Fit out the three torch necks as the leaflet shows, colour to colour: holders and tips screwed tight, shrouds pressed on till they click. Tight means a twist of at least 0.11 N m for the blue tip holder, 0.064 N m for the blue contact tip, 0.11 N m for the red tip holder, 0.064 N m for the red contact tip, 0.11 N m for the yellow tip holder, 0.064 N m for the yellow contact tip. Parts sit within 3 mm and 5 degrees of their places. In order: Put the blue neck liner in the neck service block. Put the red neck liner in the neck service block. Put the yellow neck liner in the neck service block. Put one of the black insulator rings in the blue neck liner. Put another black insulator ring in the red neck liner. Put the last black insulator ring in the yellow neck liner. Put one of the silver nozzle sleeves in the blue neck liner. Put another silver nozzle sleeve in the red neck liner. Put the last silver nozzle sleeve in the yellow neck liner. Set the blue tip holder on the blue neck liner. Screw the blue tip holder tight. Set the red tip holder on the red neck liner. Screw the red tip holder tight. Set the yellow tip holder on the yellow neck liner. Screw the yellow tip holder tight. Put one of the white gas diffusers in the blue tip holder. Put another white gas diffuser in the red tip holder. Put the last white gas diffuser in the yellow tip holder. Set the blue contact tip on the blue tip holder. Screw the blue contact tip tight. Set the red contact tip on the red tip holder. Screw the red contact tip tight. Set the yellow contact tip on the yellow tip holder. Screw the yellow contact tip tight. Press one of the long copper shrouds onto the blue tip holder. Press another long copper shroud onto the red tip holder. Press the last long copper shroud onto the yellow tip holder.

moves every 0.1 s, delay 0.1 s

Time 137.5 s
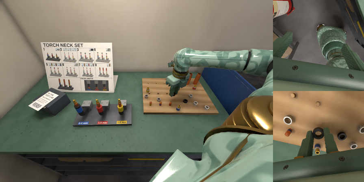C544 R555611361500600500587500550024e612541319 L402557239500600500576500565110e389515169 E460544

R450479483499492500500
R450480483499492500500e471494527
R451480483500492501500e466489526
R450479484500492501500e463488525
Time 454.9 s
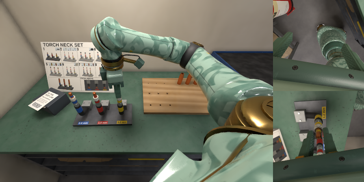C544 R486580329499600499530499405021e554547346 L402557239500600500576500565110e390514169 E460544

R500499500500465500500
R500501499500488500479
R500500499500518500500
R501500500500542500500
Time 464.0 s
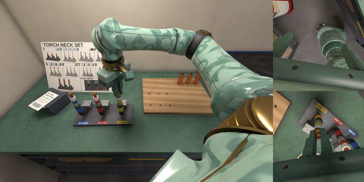C544 R486581330498600500430499429011e557537346 L402557239500600500576500565110e390514169 E460544

R501500499499555500500
R501500499499555499500
R500500499499555499500
R500500499500555500500
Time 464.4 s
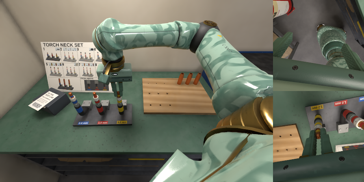C544 R486581330498600499400498502011e558531345 L402557239500600500576500565110e390514169 E460544

R501500499500555500500
R501500499500556500500
R500500499500555499500
R500500499499553500500
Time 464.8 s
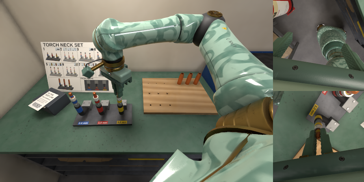C544 R486581330498600500432499573011e558525344 L402557239500600500576500565110e390514169 E460544

R501500499499541500500
R501500499500527500500
R500500499500520500500
R500500500500518500500
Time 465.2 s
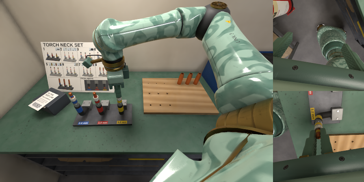C544 R486581330499600500482500598011e558520343 L402557239500600500576500565110e390514169 E460544

R500500500499518500500
R501500500500521500500
R501500499500533500500
R501500499500546499500
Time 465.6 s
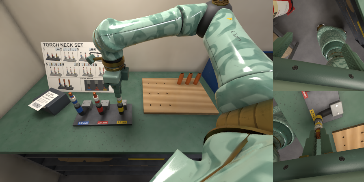C544 R486581330498600500514501599011e558518343 L402557239500600500576500565110e390514169 E460544

R501500499499554499500
R501500500500555500500
R501500500500556500500
R501500500500556499500
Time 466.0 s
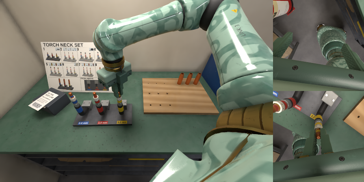C544 R486581330499600500576501565011e557512341 L402557239500600500576500565110e390514169 E460544

R501500500499556499500
R501500500500555499500e498490496
R501500500500555499500
R501500500500552500500
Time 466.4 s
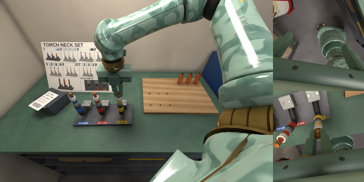C544 R486581330499600499600501491011e556506338 L402557239500600500576500565110e390514169 E460544

R501500500500534500500
hold
hold
hold
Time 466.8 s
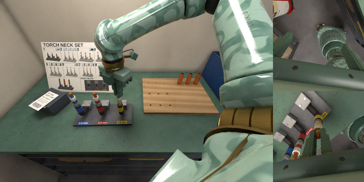C544 R486581330499600499583501444011e555503337 L402557239500600500576500565110e390515169 E460544

R502500499500477500510
R501500500500455500500
R501500500500444500500
R500499500500443500500
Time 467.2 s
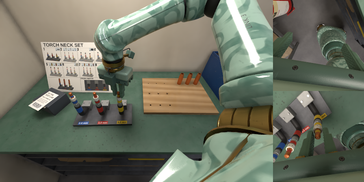C544 R486581330499600499596501472021e556506338 L402557239500600500576500565110e390515169 E460544

R500499500500444500500
R500500500500444501500
R500500500500444501500
R500500499500443500500
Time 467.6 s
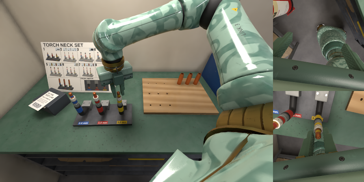C544 R486581330499600499591501541021e557513341 L402557239500600500576500565110e390515169 E460544

R500499499501443500500
R500500500500444500500
R500500500500444500500
R500500500500444500500
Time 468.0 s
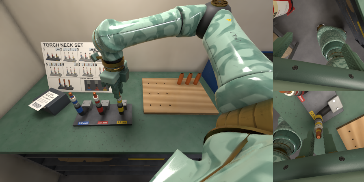C544 R486581330499600500532501595021e558520343 L402557239500600500576500565110e390515169 E460544

R500500499500445501500
R500500499500444501500
R501500500500444500500
R501500500501444500500
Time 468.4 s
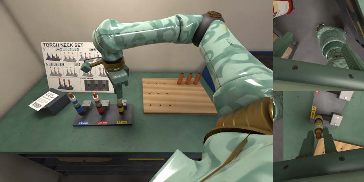C544 R486581330498600499444500583021e558527345 L402557239500600500576500565110e389515169 E460544

R500500500501444500500
R500500499500444500500
R500499499500444500500
R500499500500444500500
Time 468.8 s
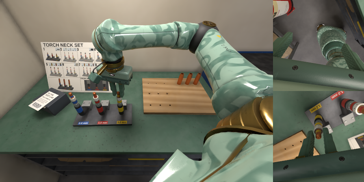C544 R486581330499600500404499527021e557533346 L402557239500600500576500565110e389515169 E460544

R500500500500444500500
R500500500500444500500
R500500499500445501500
R500500499500444501500
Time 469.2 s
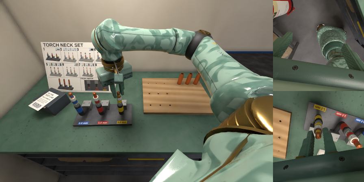C544 R486581330499600499415499448021e556539346 L402557239500600500576500565110e389515169 E460544

R501500500500444500500
R501500500501444500500
R500500500501445500500
R500500499500447500500
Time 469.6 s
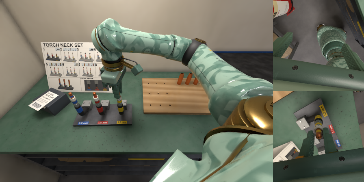C544 R486581330499600499488499401021e555545346 L402557239500600500576500565110e390515169 E460544

R500499499500464500500e498506500
R500500500500487500479
R500499500500518500500
R501499500500543500500
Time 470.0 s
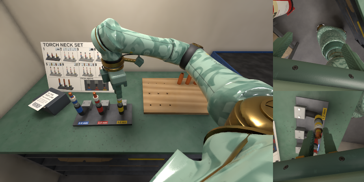C544 R486581329499600499539500408011e554548346 L402557239500600500576500565110e390514169 E460544

R501499500500555500500
R501499500500557500500
R501499499500557500500
R501499499499557500500
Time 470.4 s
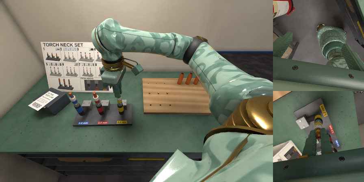C544 R486581330499600499471499404011e556542346 L402557239500600500576500565110e390514169 E460544

R501500499499557500500
R501500499500556500500
R501499499500556499500
R501499499499556499500
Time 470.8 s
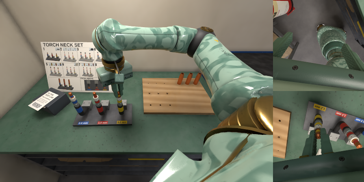C544 R486581330498600500410498457011e557535346 L402557239500600500576500565110e390514169 E460544

R501499499499556500500
R501500499500557500500
R500500499500556500500
R500500499499556500500
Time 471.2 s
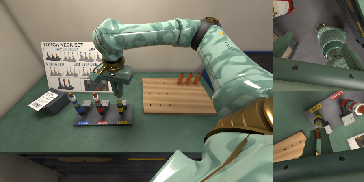C544 R486581330498600500407499536011e558528345 L402557239500600500576500565110e390514169 E460544

R500499499499556500500
R500499499500557500500
R500499499500557500500
R500499499499557500500
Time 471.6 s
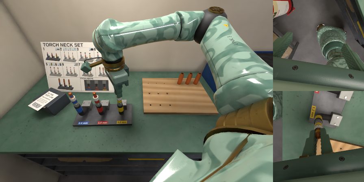C544 R486581330499600500452500588011e558522344 L402557239500600500576500565110e390514169 E460544

R500499499499556500500
R500499499500556500500
R500499500500557499500
R501499500499556500500
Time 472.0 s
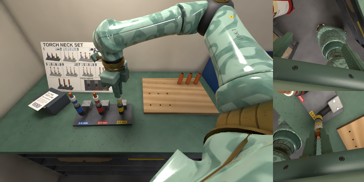C544 R486581329499600500542501591011e558516342 L402557239500600500576500565110e390514169 E460544

R501499500500556500500
R501499500500557499500
R500500500500500500500
hold
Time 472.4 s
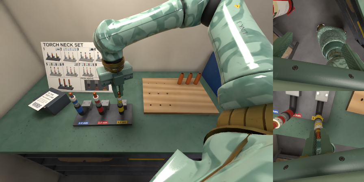C544 R486581329499600499595501532011e557509340 L402557239500600500576500565110e390514169 E460544

hold
hold
hold
R501500500500503500500
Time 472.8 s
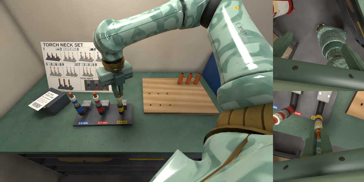C544 R486581330499600499586501550011e557511341 L402557239500600500576500565110e390514169 E460544

R501500500500521500500
R501500500500541500500
R501500500500551500500
R501499500500549500500
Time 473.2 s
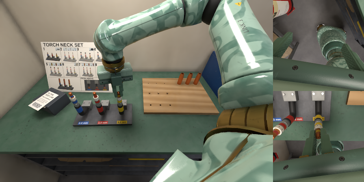C544 R486581330498600499599502514011e557509340 L402557239500600500576500565110e390514169 E460544

R501499500500531499500
R501499500500513499500
hold
hold
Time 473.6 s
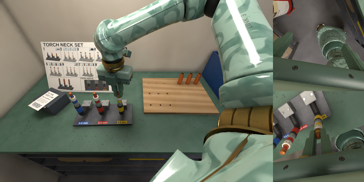C544 R486581330499600499597501477011e556504338 L402557239500600500576500565110e390514169 E460544

R501499500501500500511
hold
R501499500500500500500
hold
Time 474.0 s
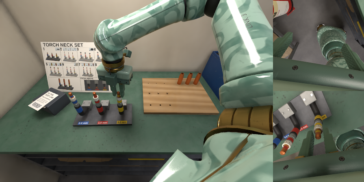C544 R486581330499600500597501477022e556504337 L402557239500600500576500565110e390514169 E460544

hold
hold
R501494499
R502487500
R506479504e512498498
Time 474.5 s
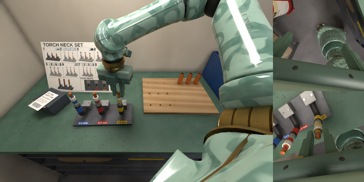C544 R486580330499600499597501477022e556504337 L402557239500600500576500565110e390514169 E460544

R513477510500499500500e521501499
R526488519500495500500e531510501
R537501527500491500500e539521503
R543510531500488499500e544532504
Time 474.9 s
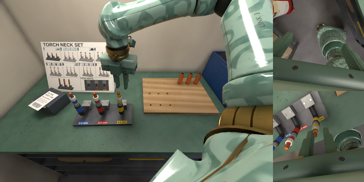C544 R492573334498600500598502479022e564505337 L402557239500600500576500565110e390514169 E460544

R543512531500487499517e542536502
R543513531500486499500e539531497
R543513531500486499500
R543513532500486499500
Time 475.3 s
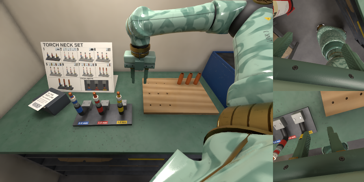C544 R509577347498600499600502498039e582518337 L402557239500600500576500565110e389515169 E460544

R542513531500486499500
R543513532501486499500
R543513532501486499500
R543513532501486499500
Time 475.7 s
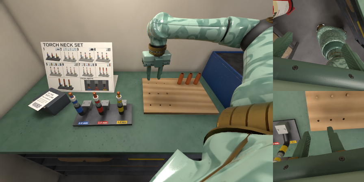C544 R527583360499600499598501518039e594528333 L402557239500600500576500565110e390514169 E460544

R543513532500486499500
R543513531500486499500
R543512531500486500500
R542512532501486500500
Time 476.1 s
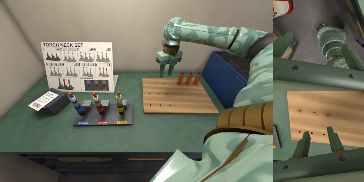C544 R544588374499600499593501537039e601535329 L402557239500600500576500565110e390515169 E460544

R542513532501486499500
R543513532501488499500
R542512531500491499500
R538511528
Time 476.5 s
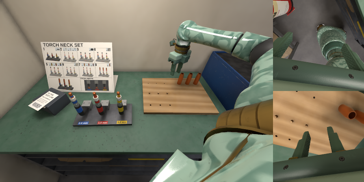C544 R562593387499600499584501554039e603537328 L402557239500600500576500565110e390515169 E460544

R532511524
R523510518
R514507511
R506504505
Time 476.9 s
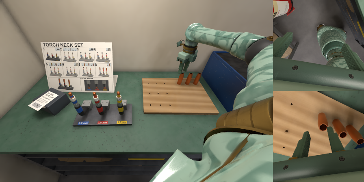C544 R574598397500600499582501557039e601537330 L402557239500600500576500565110e389514169 E460544

R502501502
hold
hold
hold
R500502500
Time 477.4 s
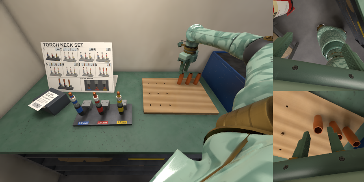C544 R577599399500600500582500557039e600538330 L402557239500600500576500565110e389514169 E460544

R499506500
R499511500
R499515500
R500518500
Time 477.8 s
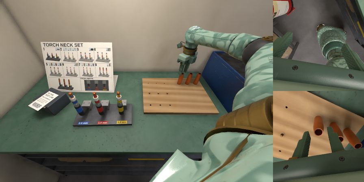C544 R576601399500600500582500557039e599538331 L402557239500600500576500565110e389514169 E460544

R500519499
R501519499
R501517499
R500512500
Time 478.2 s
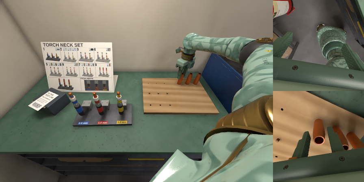C544 R576609399500600500582500557039e598539332 L402557239500600500576500565110e389514169 E460544

R500508500
hold
hold
hold
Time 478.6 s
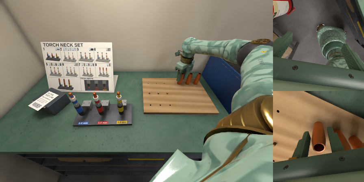C544 R576614399500600500582500557039e597540332 L402557239500600500576500565110e390514169 E460544

R500499500500500500461
hold
hold
hold
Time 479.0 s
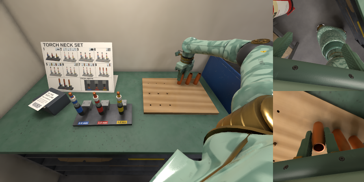C544 R576614399500600500582500557026e597540332 L402557239500600500576500565110e389514169 E460544

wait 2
R500494499
R500487499
R500480500
R499475499
R491470495
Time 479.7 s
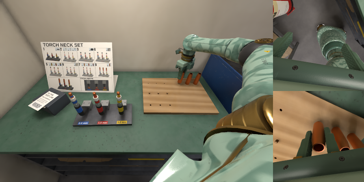C544 R576609399500600500582500557027e599539331 L402557239500600500576500565110e389514169 E460544

R480468490500499500500
R467474483500498500500
R457481478500497501500
R451485475500496501500
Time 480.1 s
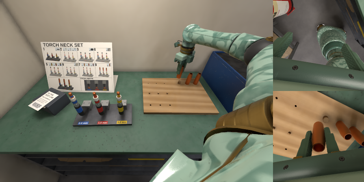C544 R569598395500600500581500558027e601538330 L402557239500600500576500565110e389514169 E460544

R450486475499495501500
R450487475499495500500e489490509
R450487474499496500500e486488510
R450486474500496501500e484487511
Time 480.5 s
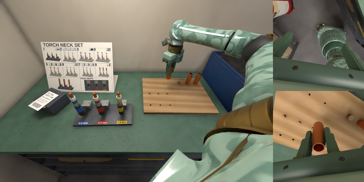C544 R549592385500600500577500563027e598536331 L402557239500600500576500565110e389514169 E460544

R451487474499496501500
R451486475499495501500
R450486475499495501500
R450487474500496500500
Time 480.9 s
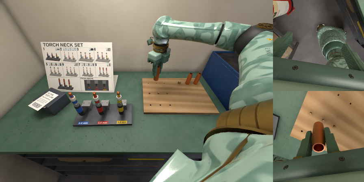C544 R528586374499600500574500568027e590530336 L402557239500600500576500565110e389514169 E460544

R451487474500496500500
R451486475500495501500
R451486475500495501500
R452487475500496501500e460482506
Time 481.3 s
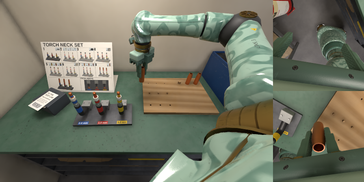C544 R510582365500600500570500572027e577524341 L402557239500600500576500565110e390514169 E460544

R451486475500496501500
R451486475499496501500
R452486476500496501500
R452486476500496501500
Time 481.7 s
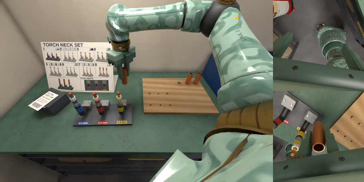C544 R487575353499600499564501576027e559517342 L402557239500600500576500565110e390514169 E460544

R451486475500495501500
R451486475500495501500
R451486475500496501500
R452486476
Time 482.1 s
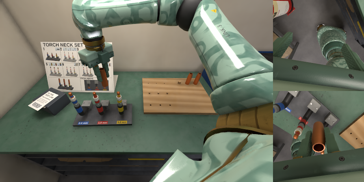C544 R470571344499600499560501580027e540512340 L402557239500600500576500565110e390514169 E460544

R452487476500499501500
R456489478
R462492480
R472496486
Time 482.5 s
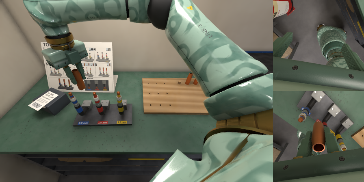C544 R448565332499600498557502582027e521510333 L402557239500600500576500565110e390514169 E460544

R482501491
hold
R499500500
hold
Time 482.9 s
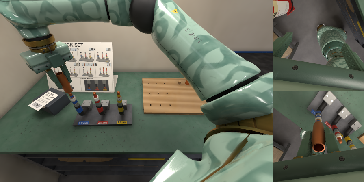C544 R439565328499600498557502582027e513511328 L402557239500600500576500565110e390514169 E460544

hold
R500499500
hold
hold
